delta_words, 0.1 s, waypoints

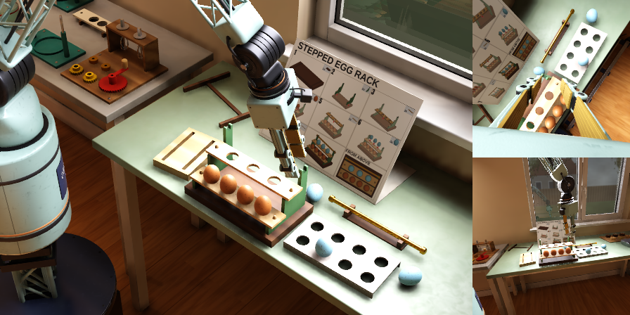R 145 1186 1388, 28 96 9, -29 17 -94, 55. Base. Camera 1390, 0 65 76, 100 -1 0

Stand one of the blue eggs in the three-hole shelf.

R right 45 down 14 near 36 tipnear 1 ccw 5 tipright 6 close 1 B500500500
